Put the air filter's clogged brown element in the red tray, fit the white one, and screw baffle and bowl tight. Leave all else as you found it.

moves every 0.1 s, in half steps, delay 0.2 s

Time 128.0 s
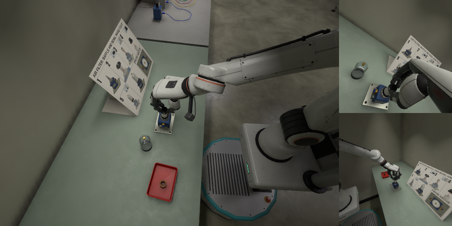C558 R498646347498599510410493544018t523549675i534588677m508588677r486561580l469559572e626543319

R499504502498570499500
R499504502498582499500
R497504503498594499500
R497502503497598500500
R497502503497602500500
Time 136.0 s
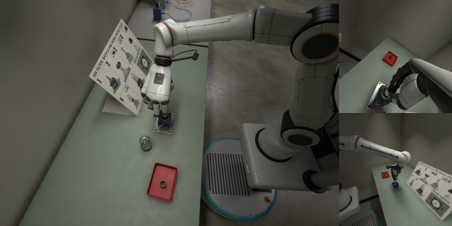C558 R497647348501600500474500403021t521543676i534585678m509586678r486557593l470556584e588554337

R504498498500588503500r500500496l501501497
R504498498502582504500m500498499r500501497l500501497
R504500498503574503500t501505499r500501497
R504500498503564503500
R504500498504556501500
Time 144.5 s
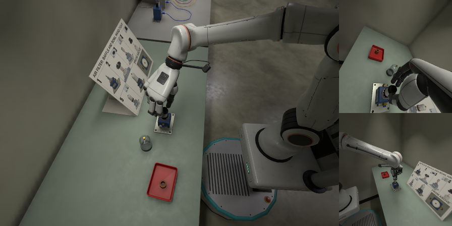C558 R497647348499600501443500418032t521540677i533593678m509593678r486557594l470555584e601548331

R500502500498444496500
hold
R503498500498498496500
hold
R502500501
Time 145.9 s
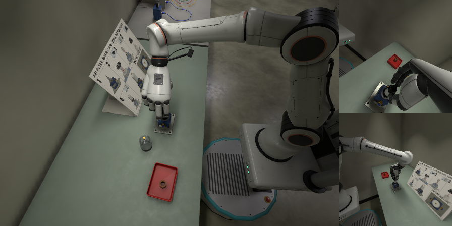C558 R497647348500600500492500400032t521540677i533593678m509593678r486557594l470555584e584556339

R504498501500520500500t500502499i500498499m500499499
R503498500500536500500t501505498i499496499m500499498r500500498l500500498
R503500500500560500500t501507498m500498498r500500496l501500496
R504498498502584501500t501508498i499495499m500496499r500500496
R504498498502590501500t501509498r500500496l501501496
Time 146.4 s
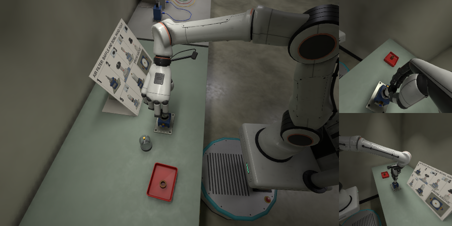C558 R497647348501600500475500403020t521544676i534586678m509587678r486557593l470555584e588554337

R504498498503588503500t502510498m500496499r500500496l501501496
R504500501503580503500t503511497i499495498m500495498r500501496
R506500499503574503500t503512497i499494498r500501496l500501497
R504500498503564503500r500501496l500501497
R504500498503556503500r500501496l500501497
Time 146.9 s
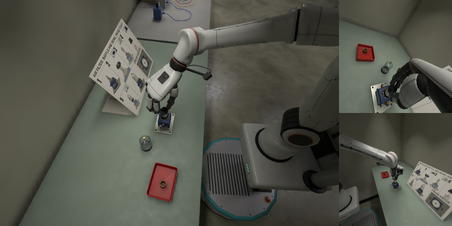C558 R497647348501600499413501450019t521545676i534585678m509587678r486557586l470556577e609545327

R504500498503550500500
R503500500503544500500m499494498r499502498l500501498
R503502500503540500500
R503502500503536500500
R503502500503532500500t501511497i499493498r500502498l500501499
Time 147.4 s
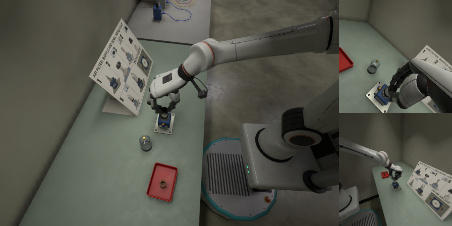C558 R497647348500600499400500497019t521546676i534585678m509587678r486558581l470558574e620544321

R503502500501532498500
R503502500501532498500
R503502500501534498500
R503502500503536497500
R503502500503542497500
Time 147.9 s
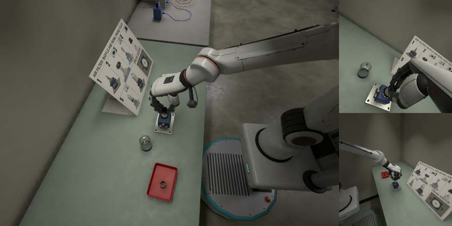C558 R497647348500600499405500530018t522546676i534585678m508586678r486561579l469560572e623543319

R503502500501548498500
R502500501501556498500
R502500501503572497500
R502500501503584497500
R502500501503592497500
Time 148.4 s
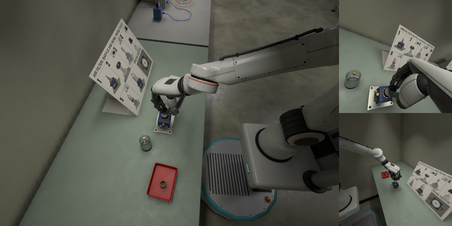C558 R497647348499600499428500569018t522546676i534585678m508586678r486561579l469560572e620544319

R500500503503594497500
R500500503501598496500t500511497m500497498
R500498503501600496500
R500498503500602497500
R502498501498604496500
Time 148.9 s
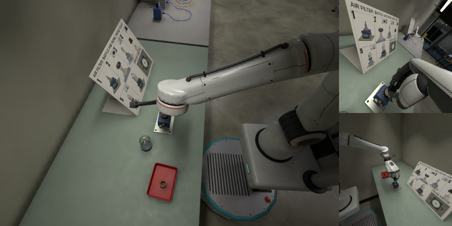C558 R497647348498600500507500600018t521545676i534584678m508585678r486561579l469560572e598548318

R502498501498604496500
R502498501498604499500
R502498501498604499500t503512497m500496498
R502498501497602497500
R502498501497602500500
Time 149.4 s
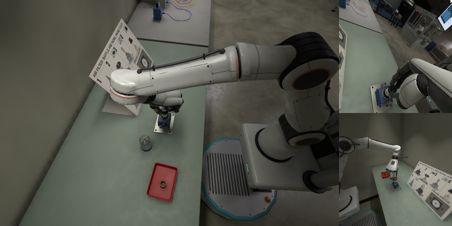C558 R497647348499600501581500559018t520545676i534584678m508586678r486561579l469560572e573561321

R502498501497602500500
R502498501497592500500
R503498503496586502500
R503498503497580503500t504511497m500495498
R502496501497576503500
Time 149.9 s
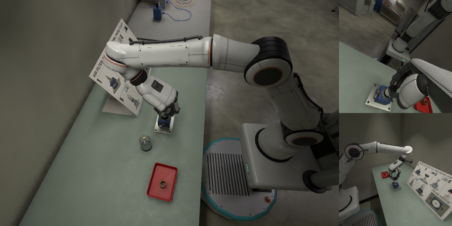C558 R497647348501600502591500459018t520545676i534584678m509586678r486561579l469560572e564570333

R502496501497550503500
R502496501497520503500
R503496500497504503500
hold
Rt504510498
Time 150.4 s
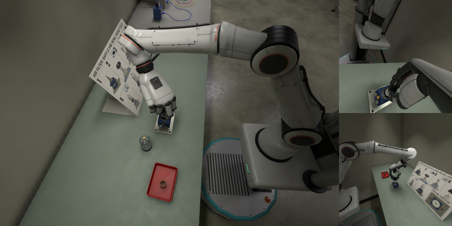C558 R497647348501600501557500418018t520545676i534584678m509587678r486561579l469560572e569566338

R502496501499498502500t502505499i499498499m500498499
R502496501499496502500t500499500i500501500m500501500
R503498500499494502500i500501500m500501500
R503498500500494500500t500498500i500501500m500502500
R503498500500486500500t500498500i500502500m500503500
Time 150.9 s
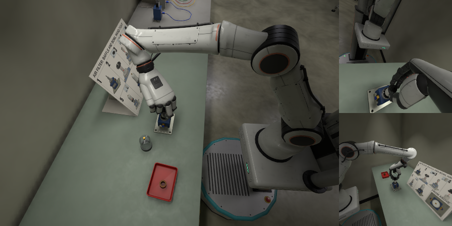C558 R497647348500600500557500418019t520545676i534585678m508587678r486561579l469560572e569566338

R501498498499474502500t500496500i500504500m500504500
R501498498500456500500t501496500i500507500m500504500r500498506l501498505
R500500500500438500500t501498500r500498505l500498504
R500500497500424500500r500497510l501497508
R501500498501416498500r500499506l500499505
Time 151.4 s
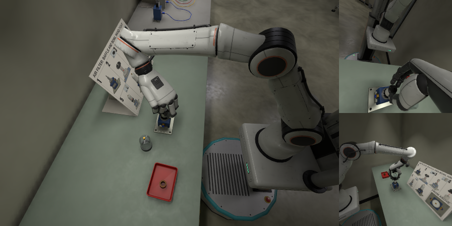C558 R497647348499600500570500429027t520541676i534589678m508591678r486561579l469559572e567568337

R503500497501408498500r500500505l500500504
R503500500501402498500r500500503l501500502
R503498500503400500500r500500503l501500502
R503498500503398500500l501500502
R504498498501396498500r500499502l500500502
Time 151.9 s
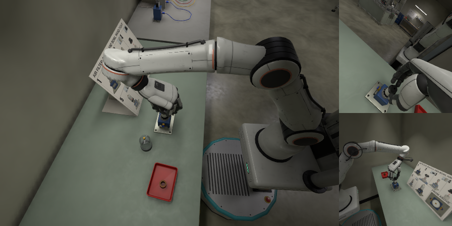C558 R497647348499600499600501508032t521540676i534593678m508593678r486558591l469557581e566567327

R503498500501398498500l500499502
R503498500502398501500
R503496500500396503500
R503496500500396503500l501500500
R503498500500398503500
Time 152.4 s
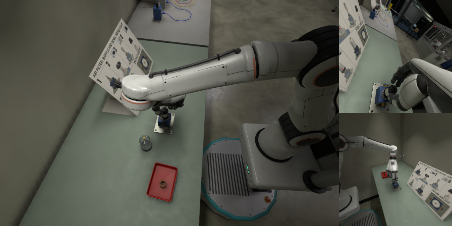C558 R497647348501600499558500582032t521540676i534593678m508593678r486557594l469556584e584554318

R504498498500400503500
R504498498500402503500
R503496500499410504500
R503496500497424503500
R503498500497434503500
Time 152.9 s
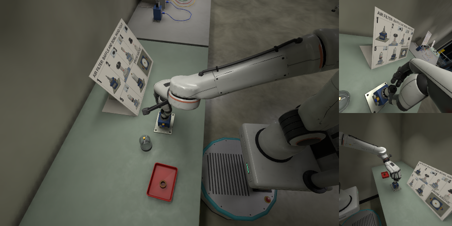C558 R497647348502600500456501590032t521540676i534593678m508593678r486557594l470556584e611545319

R503498500497442503500
R502496501497450503500
R502496501497458503500
R502496501497464503500
R502498501497466503500
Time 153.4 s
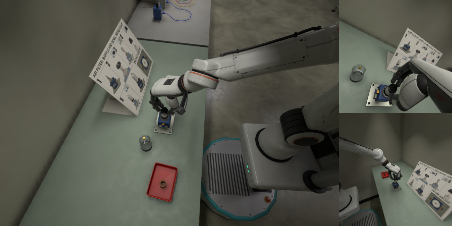C558 R498647348502600500415501552032t521540676i534593678m508593678r486557594l470556584e622544319

R500498500497468503500
R500498500497468503500
R500498500499468502500
R502498501497466500500
R499498502497462500500
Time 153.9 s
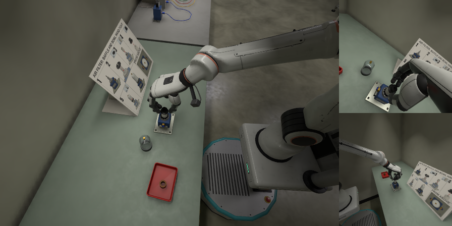C558 R497647348501600501401500517032t521540676i534593678m508593678r486557594l470556584e622544320

R499498502497456503500
R500498500497452503500
R500498500497448500500
R499498502497442500500
R500498503497432500500
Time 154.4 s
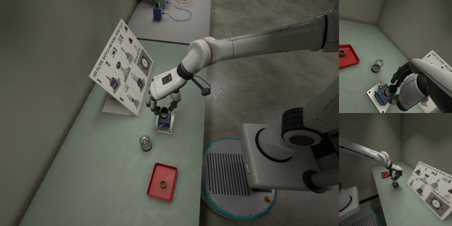C558 R497647348500600501402500483032t521540676i534593678m508593678r486557594l470556584e617544322

R502498501496424499500
R502500501497416497500
R499500502497410497500
R499500502497408497500
R502500501497414497500
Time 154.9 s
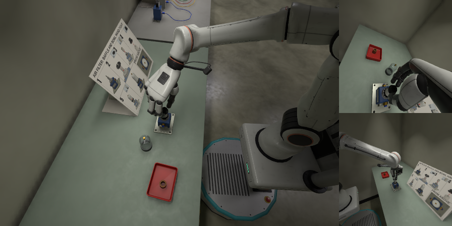C558 R497647348499600501438501422032t521540676i534593678m508593678r486557594l470556584e601548332

R502500501498448496500
R500500500498484496500
hold
R503500500500500497500
hold
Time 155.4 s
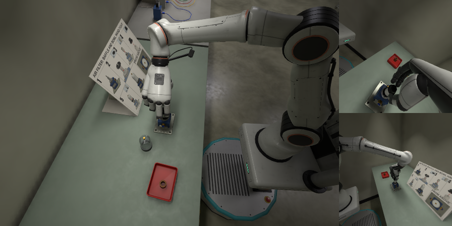C558 R497647348499600500492500400032t521540676i534593678m508593678r486557594l470556584e585556338

hold
R503498500500502500500t500502500i500497500m500497500
R503498500500504500500t500508500i500492500m500495500
R503496500500506500500t500510500i500495500m500495500
R503498500500508500500t500504500i500495500m500495500
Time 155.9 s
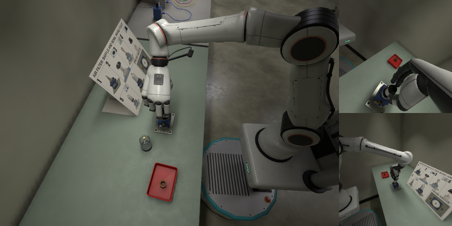C558 R497647348500600500492500400031t521540676i534593678m508592678r486557594l470556584e584556338

R503498500500520500500t500498500i500496500m500495500
R503498497500536500500t501503499i499498500m500499499r500500499
R503498500502562501500t501507498i499498499m500499498r500501497l500500497
R503500500502584501500t501508498i499499499r500500496l500500496
R504498498500590503500t501509498i500497499m500497499r500500496
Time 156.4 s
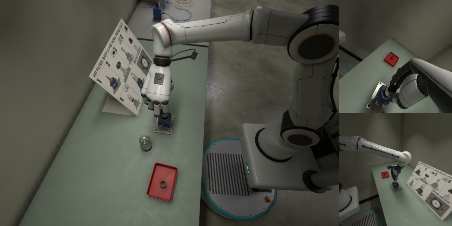C558 R497647348501600500475500403020t521544677i534585678m509586678r486557594l470556584e588554337

R503498500502588504500t501509498m500496499r500500496l501501496
R503498500503580503500t502510498i499496499m500495499r500500496
R503498497503574503500t502511498i499495499r500501496l501501497
R503500497503564503500t502511497m500494498r500501496l500501497
R503500500503556503500
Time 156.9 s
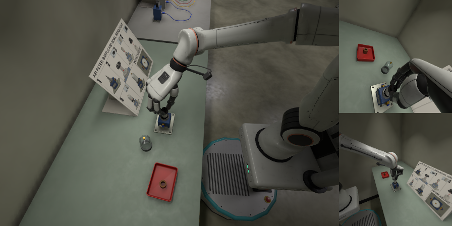C558 R497647348502600499417501444018t521546676i534585678m509587678r486557588l470556579e608546327

R503500500504550501500t502512497r499501496l500501497
R503502500503544500500
R501502498503538500500
R503502500503536500500t501511497i499495498r500502498l500501498
R503502500503534500500
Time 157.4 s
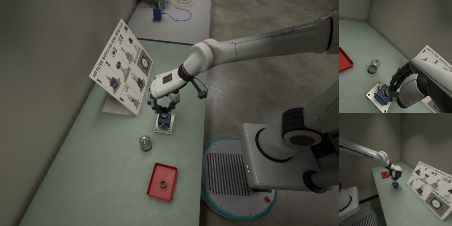C558 R497647348500600499400500497018t521547676i534585678m509587678r486558582l470558574e620544321

R503502500503532500500
R502502501501532498500r499502499
R502502501501534498500
R502502501501536498500
R502502501501540498500
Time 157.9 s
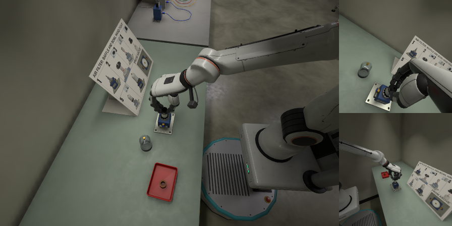C558 R497647348500600499406500533018t521547677i534585678m509587678r486560580l469559572e623543319

R502502501503548497500
R502500501504558498500
R502500501504572498500
R500500503501584498500
R500500503501592498500
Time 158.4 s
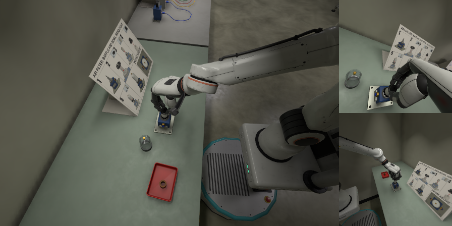C558 R497647348499600499428500569018t521547677i534585678m509586678r485561579l469559572e620544319

R500500503503596497500
R500500503501598496500
R500500503501600496500
R500498503501602496500
R502498504500602497500
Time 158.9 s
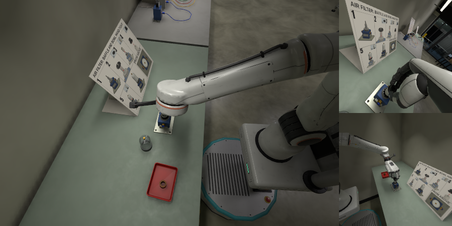C558 R497647348498600500507500600018t521546677i534584678m509586678r485561579l469559572e598548318

R502498504498604499500
R502498504498604499500
R503498503497602497500
R502498501498602499500
R502498501498604499500
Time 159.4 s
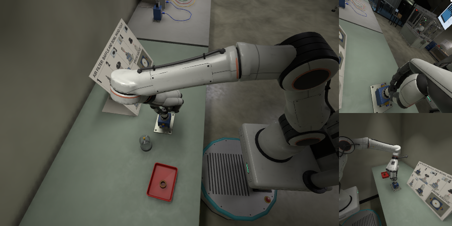C558 R497647348499600501587500550018t520546677i534584678m509586678r485561579l469559572e572561321

R503498503497602500500
R503498503497594500500
R502498501497586500500
R502498501499580502500
R504498501497574503500
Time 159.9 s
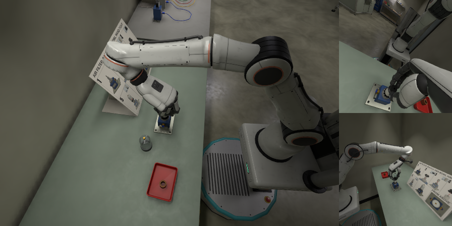C558 R497647348501600501591500459018t520546677i534584678m509586678r485561579l469559572e564570333

R503496500497552503500
R503496500497522503500
hold
Rt504512497i499497499
R503496500499500502500t503511497m500495498
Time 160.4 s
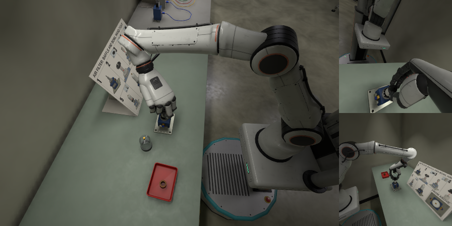C558 R497647348501600501557500418018t520546676i534584678m509587678r485561579l469559572e569566338

R503498500499498502500t501505499i500499500m500498499
R503498500500496500500t499500500i500499500m500500499
R503498500500494500500t499499500i500501500m500501500
R503498500500494500500t500498500i500502500m500502500
R501498498500486500500t500497500i500503500m500503500
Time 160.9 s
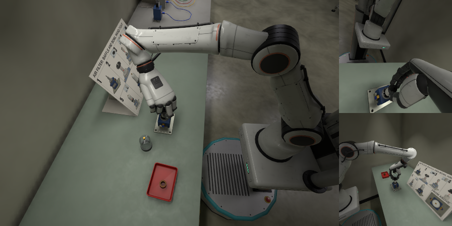C558 R497647348500600500558500419019t520546677i534585678m509587678r485561579l469559572e569566338

R501498498500476500500t501496500i500504500m500504500
R501498498500458500500t501496500i500505500m500504500r500497504l501498505
R503500500500438500500i500504500m500503500r501496506l500498505
R501500498500424500500t501499500i500503500r500499507l501497508
R501500498501416498500r500499504l501499505
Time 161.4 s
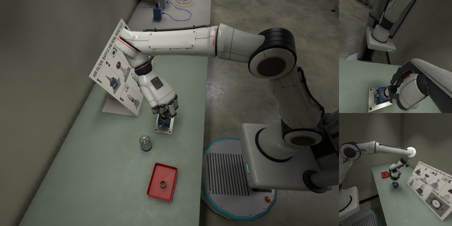C558 R497647348500600500574500432028t520541677i534590678m509592678r485560581l469559573e567568337

R501500498501410498500r500500503l500500504
R501500498501402498500r500500503l501500502
R503498500503398500500r500500503l501500502
R504498501503398500500r500500503l501500502
R504498501503398500500r500500503l500500502
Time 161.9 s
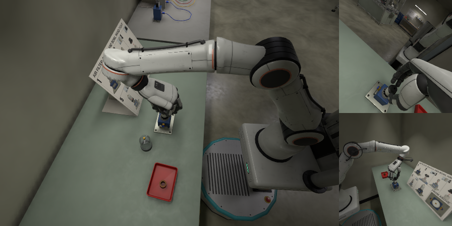C558 R497647348499600499600501508032t521540677i534593678m509593678r486558589l469556581e566567327

R503498500503398500500r500500503
R501498498503398500500r500499502
R503496500502396501500
R503496500500398503500
R503496500500398503500
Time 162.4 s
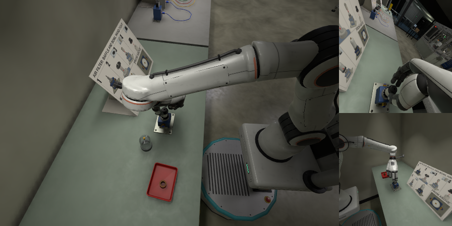C558 R497648348500600499557500582032t521540677i534593678m509593678r486558593l469556584e584554318

R503498500499398502500
R503498500499402502500
R503498500499410504500
R504496498498424506500
R503496500497434503500
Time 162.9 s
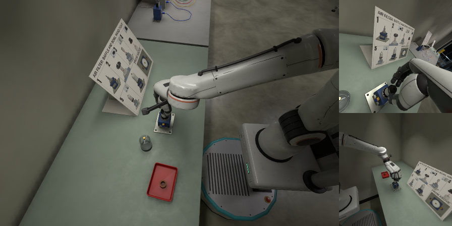C558 R497648348502600500457501590032t521540677i534593678m509593678r486557594l469556584e610545319

R502498501497442503500
R502498501497450503500
R502498501497458503500
R502496501497464503500
R502496501497466503500
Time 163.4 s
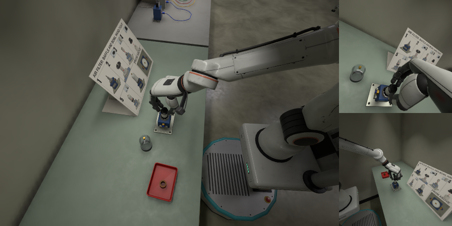C558 R497648348502600500415502552032t521540677i534593678m509593678r486557594l469556584e622544319

R502498501497468503500
R500498500497468503500
R500498500497468503500
R500498500499466502500
R500498503497462500500
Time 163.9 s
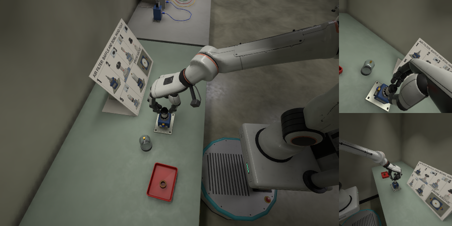C558 R498647348501600501402501520032t521540677i534593678m509593678r486557594l469556584e622544320

R500498503497458500500
R500498500496454502500
R500496500496446502500
R499498502497440500500
R499500502497432500500
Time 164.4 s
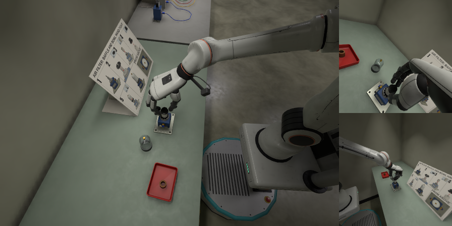C558 R497647348500600501402501479032t521540677i534593678m509593678r486557594l469556584e617544322

R500500500497424500500
R500498503497416500500
R502498501497410497500
R502500501497408497500
R499502502498414496500
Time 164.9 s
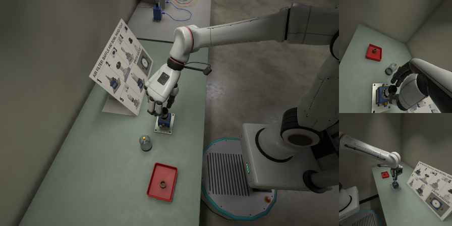C558 R497647348499600501438500422032t521540677i534593678m509593678r486557594l469556584e601548331

R500500500498446496500
hold
hold
R502500501
Rt500503500i500498500m500497500
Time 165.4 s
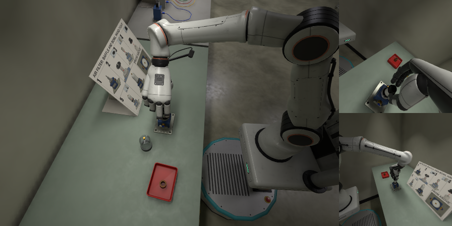C558 R497647348499600500492500400032t521540677i534593678m509593678r486557594l469556584e585556338

R502500501498502499500t500505500i500492500m500495500
R503498500500504500500t500505500i500494500m500495500
R503498500500506500500t500505500i500495500m500495500
R501498498500508500500t500500499i500496500m500495500
R503498500500520500500t501507498i499497499m500497499r500500499
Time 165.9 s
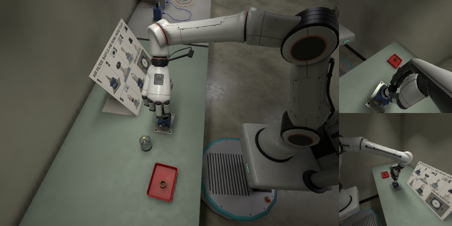C558 R497647348500600500490500400023t521544677i534587678m509589678r486557594l469556584e584556338

R503500500502536501500t502521494i498491497m500492496r500501496l501500497
R503498500502562501500t504532489i497486495m499488494r500500496l501501496
R503498500502584501500t504532488m499486493r500500496
R504498498502590501500t503531489i497485495m499485493r500500496l501501497
R504498498502588501500t503530489i497486495r500500496l501501497
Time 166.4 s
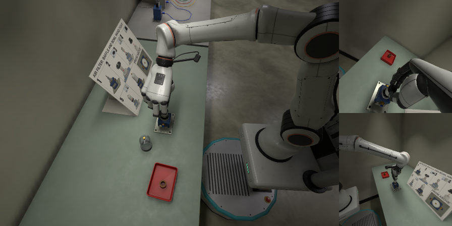C558 R497647348501600500469500405018t521546676i534585678m509586678r486557591l470556582e592552336

R501500498503582503500t503529490m500486494r500501496l500501497
R501500498503574503500t503528490i498487495r500501496l500501497
R503500500504564501500t503527491i498488496m500487495r500501496l500501497
R503500500504556501500t503526491i498489496r499501496l500501497
R503500500504550501500m499488495l500501497
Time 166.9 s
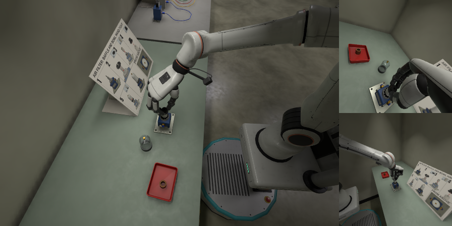C558 R497647348501600499407500463017t521546676i534584677m509586678r486558584l470558576e612545325

R503502500503544500500t503525492r499502498
R503502500501540498500t503524492
R503502500501536498500i498489497r500502499
R503502500503532500500
R503502500504532498500
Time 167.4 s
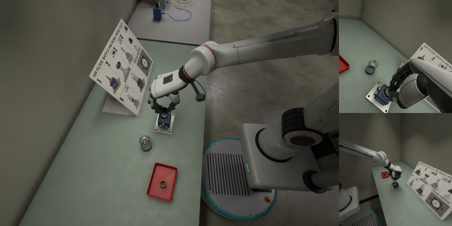C558 R497647348500600499400500505017t521546676i534584678m509586678r486560580l469560573e621544320

R502502501503532497500
R502502501500534497500t502523493
R502502501501538498500t502522493i498490496m500489495
R502502501503542497500
R502502501503550497500
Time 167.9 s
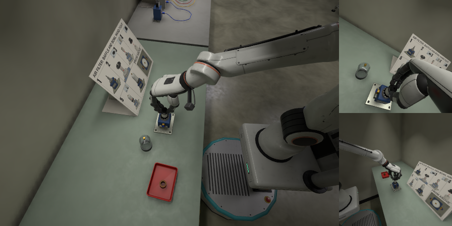C558 R497647348499600499408500540017t521546676i534584678m509586678r486561580l469560572e623543319

R502502501501558498500
R500502503501572498500t502523493
R500500503501588496500
R500500503501598496500
R500500503501598496500
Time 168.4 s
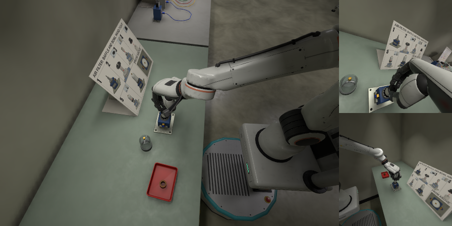C558 R497647348499600500440499580017t521546676i534584677m509586678r486561580l469560572e617544319

R500500503500600497500
R502500504500602497500
R502498504500604497500
R502498501498606496500
R503498503498606496500t505524493i498492498
